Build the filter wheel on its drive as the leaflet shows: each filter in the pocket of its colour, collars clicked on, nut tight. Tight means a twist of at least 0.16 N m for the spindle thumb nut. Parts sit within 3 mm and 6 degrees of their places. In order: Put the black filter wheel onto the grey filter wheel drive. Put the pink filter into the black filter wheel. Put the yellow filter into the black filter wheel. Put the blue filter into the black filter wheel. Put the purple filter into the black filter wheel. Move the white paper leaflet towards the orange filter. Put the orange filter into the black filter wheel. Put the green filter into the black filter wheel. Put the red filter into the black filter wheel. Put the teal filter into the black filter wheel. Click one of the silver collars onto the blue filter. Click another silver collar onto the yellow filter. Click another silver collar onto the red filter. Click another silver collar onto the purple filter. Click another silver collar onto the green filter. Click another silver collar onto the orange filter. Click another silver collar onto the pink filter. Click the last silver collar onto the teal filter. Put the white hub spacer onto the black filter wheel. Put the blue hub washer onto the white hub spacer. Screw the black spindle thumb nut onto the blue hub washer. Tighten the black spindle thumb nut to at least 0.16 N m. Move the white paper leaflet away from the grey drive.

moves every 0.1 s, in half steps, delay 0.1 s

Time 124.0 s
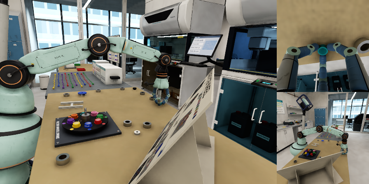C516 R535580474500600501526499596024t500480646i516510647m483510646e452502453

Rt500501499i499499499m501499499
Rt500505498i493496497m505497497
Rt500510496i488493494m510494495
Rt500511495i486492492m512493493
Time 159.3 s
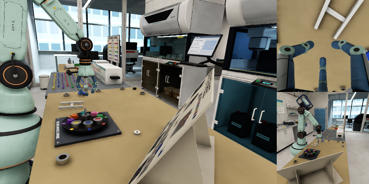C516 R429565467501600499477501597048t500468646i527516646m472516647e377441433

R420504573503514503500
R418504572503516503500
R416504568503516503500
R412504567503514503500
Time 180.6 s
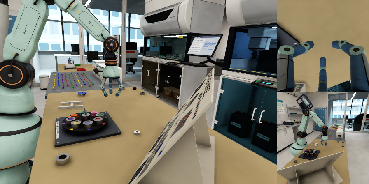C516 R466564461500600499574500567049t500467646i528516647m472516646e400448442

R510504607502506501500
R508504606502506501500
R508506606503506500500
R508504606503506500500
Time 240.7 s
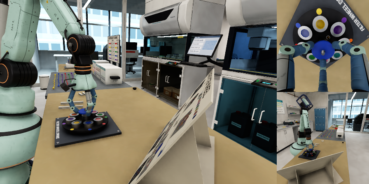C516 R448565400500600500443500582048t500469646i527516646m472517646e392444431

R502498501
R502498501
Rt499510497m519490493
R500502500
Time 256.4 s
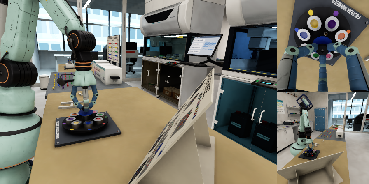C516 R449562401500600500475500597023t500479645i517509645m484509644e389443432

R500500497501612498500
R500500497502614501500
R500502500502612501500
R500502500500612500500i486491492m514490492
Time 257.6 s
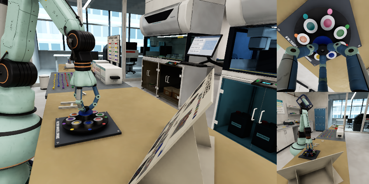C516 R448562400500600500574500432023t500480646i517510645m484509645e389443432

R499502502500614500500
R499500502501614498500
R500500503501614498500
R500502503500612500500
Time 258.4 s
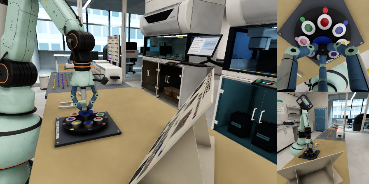C516 R448562400500600500423500437023t500479646i517509645m484509645e389443432

R502502501501612498500
R502500501500604500500
R502502501500566500500
R500502500500524500500
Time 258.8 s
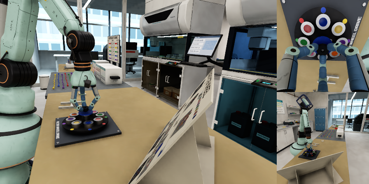C516 R448562401500600500401500515023t500479646i517509645m484509645e389443432

hold
hold
R500500500500496500500t500510496i489493495m510493495
R500500500500492500500t500503499i496498499m504497499
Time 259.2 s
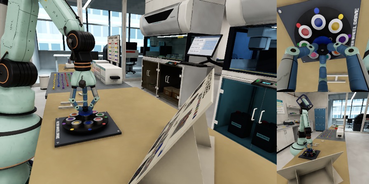C516 R448562401500600500403500525023t500479646i517509645m485509645e389443432

R501502498500488500500t500499500i501500500m499501500
R501502498500476500500t500497500i503501500m498502500
R501502498500440500500t500497500m498501500
R501502498499404502500
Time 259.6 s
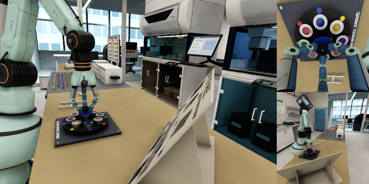C516 R448562401500600500401500515027t500477646i519511645m483510645e389443432

R501500498499388502500
R501500498500386500500m498501500
R501500498500386500500
R500500500500388500500
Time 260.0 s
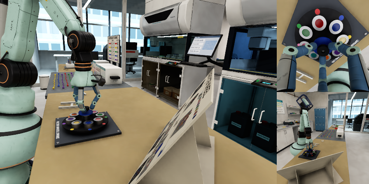C516 R448562400500600500420500439031t500475646i520511645m480510645e390443432

R500500500500386500500t500499500i501501500m499501500
R500500500500386500500i502502501m498502501
R500500500500386500500t500499500
R500500500500384500500t500499500m498501501
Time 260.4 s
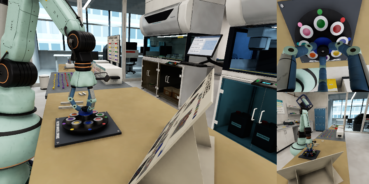C516 R448562400500600500494500400033t500475646i521512645m479512645e390443432

R500500500500386500500
R500500500500386500500
R500500500498386499500
R500500500498386499500m499501500
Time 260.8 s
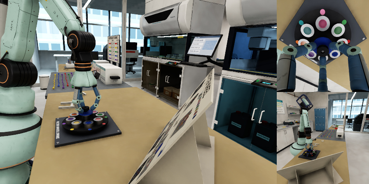C516 R448562400500600500573500432036t500474646i522513646m478513646e390443432

R500500500499386502500
R500500500499386502500
R500500500500386500500
R500500500500386500500
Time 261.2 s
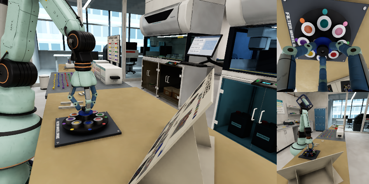C516 R449562400500600500599500511037t500474646i522513646m477513646e390443432

R500500500499386502500
R500500500499386502500
R500500500500386500500
R500500500500386500500
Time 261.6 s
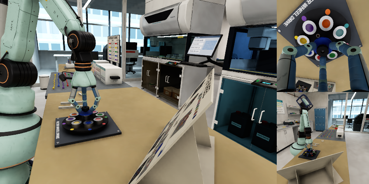C516 R448562400500600500555500583037t500474646i522513646m477514646e390443432

R500500500498386499500
R500500500498386499500
R500500500500384500500
R500500500500396500500t500504500i497498500m504498500
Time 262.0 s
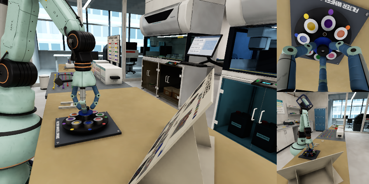C516 R449562400500600500472500596037t500474646i522513646m477514646e389443432

R500500500500438500500
Ri496498500m504498500
R500500500500504500500t500504500i496498500m504497500
R500500500500520500500i496498500m504497500
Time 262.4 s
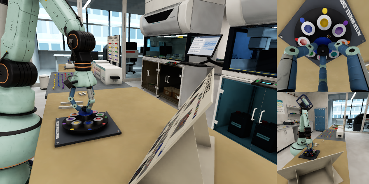C516 R448562400500600500430500571030t500478646i520511646m480512646e390443432

R500500500500556500500t500504500i501501500m504497500
R500500500500594500500t500502499i496498498m503498498
R500500500500612500500t500507497i488494495m510493495
R500500500500614500500t500513494i482490491m516489491
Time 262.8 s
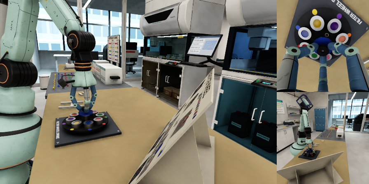C516 R449562400500600500464500593026t500479647i519511647m483511647e390443432

R500500500500614500500t500515493i481490490m517488489
R498500499500616500500
R498500499503616500500i483490490
R500500500503616500500m516488490
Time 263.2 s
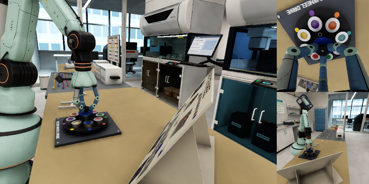C516 R449562400500600499549500587023t500480646i516510646m484510646e390443432

R500500500500616500500
R499500502500614500500
R499500502500616500500
R500500500503616500500
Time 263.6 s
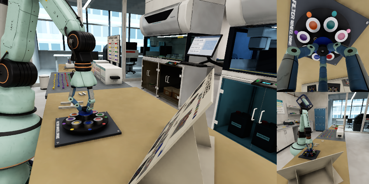C516 R449562400500600500598500519023t500480646i516510646m484510646e390443432

R499500502501614498500
R499500502500616500500i484489491
R499500502500614500500
R499500502501614498500
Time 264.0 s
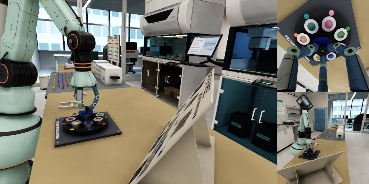C516 R449562400500600500577500436023t500480646i516510646m484510646e390443432

R499500502501614498500
R499500502502614501500
R502500501502616501500
R502500501500616500500
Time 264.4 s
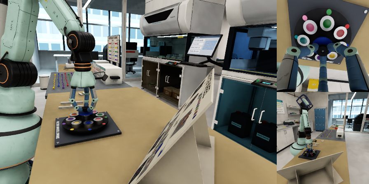C516 R448562400500600500501500400023t500480646i517510646m484510646e390443432

R502500501501616498500m515487490
R502500501501616498500
R502500501500616500500
R502500501500614500500
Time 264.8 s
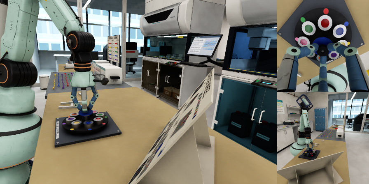C516 R448562400500600500423500436023t500480646i517510646m484510646e390443432

R502500501500616500500
R502500501500608500500
R503500500500566500500
R501500498500522500500
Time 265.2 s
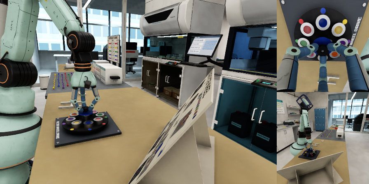C516 R448562400500600500401500515023t500480646i517510646m484510646e390443432

hold
Ri485488491m515486490
Rt500511495i488491493m511490493
R503500500500496500500t500504498i496497498m504496498
R503500500500494500500t500499500i501501500m499501500
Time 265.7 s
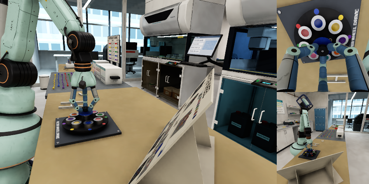C516 R448562400500600500403500525023t500480646i517510646m484510646e390443432

R500500500500488500500t500497500i502501500m498502500
R500500500500474500500t500495500i504502500m496502500
R500500500500440500500i503501500
R500500500500404500500t500498500m498501500
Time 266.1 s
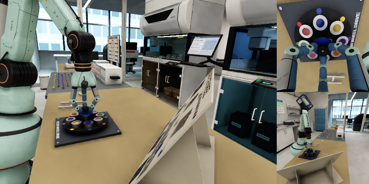C516 R448562400500600500401500514029t500477646i519512646m481512646e390443432

R500500500500390500500t500499500i502501500m498501500
R500500500500386500500
R500500500498386499500t500499500m498501500
R500500500498384499500i501500500
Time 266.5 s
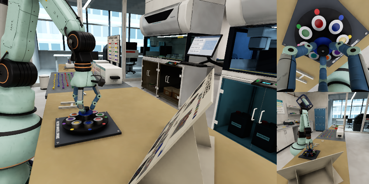C516 R448562400500600500420500441035t500475646i522513646m479513646e390443432

R500500500500386500500
R500500500500386500500
R500500500500386500500
R500500500499384502500
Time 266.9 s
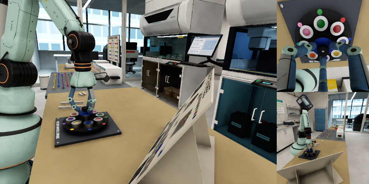C516 R448562400500600500494500400037t500474646i523513646m477514646e390443432

R500500500499386502500
R500500500500386500500
R500500500500386500500
R500500500500384500500
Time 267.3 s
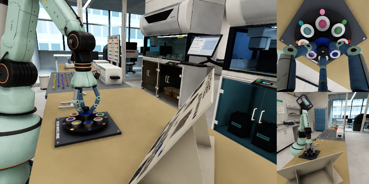C516 R448562400500600500572500431037t500474646i523513646m477514646e390443432

R500500500500386500500
R500500500498386499500
R500500500498386499500
R500500500499386502500
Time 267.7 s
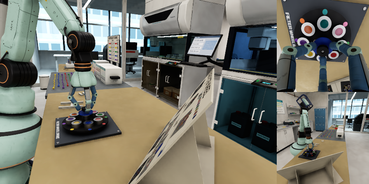C516 R448562400500600500599500511037t500474646i523513646m477514646e390443432

R500500500499386502500
R500500500500386500500
R500500500500386500500
R500500500498386499500
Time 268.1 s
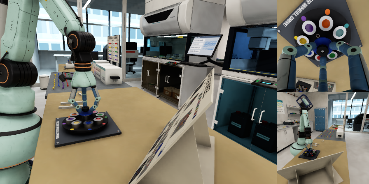C516 R448562400500600500555500583037t500474646i523513646m477514646e390443432

R500500500498386499500
R500500500499386502500
R500500500499388502500
R500500500500394500500t500504500i496498500m503498500
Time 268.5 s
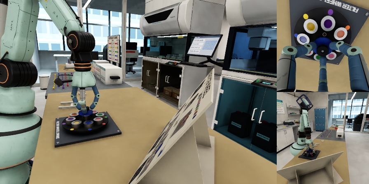C516 R448562400500600500473500596037t500474646i523513646m477514646e390443432

R500500500498436499500
R500500500498482499500m503498500
R500500500500506500500t500504500i496498500m503498500
R500500500500518500500i496498500m503498500
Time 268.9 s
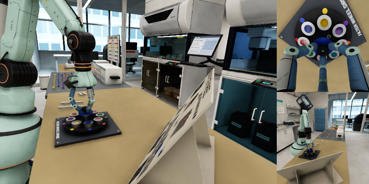C516 R448562400500600500430500572030t500477646i520511646m480512646e390443432

R500500500500556500500t500499500i501500500m503498500
R500500500501594498500m503498500
R500500500501610498500t500503499i495498498m503498499
R500500500502616501500t500510497i487493495m510493495
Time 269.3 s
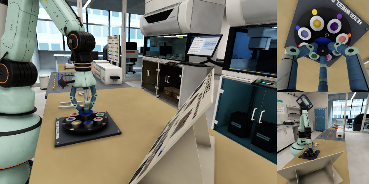C516 R448562400500600500464500593028t500478646i520511647m482512647e389443432

R500502500502616501500t500515494i481490491m516490491
R500500500500614500500t500516493i481490490m517489489
R500500500500614500500
R500500500501616498500
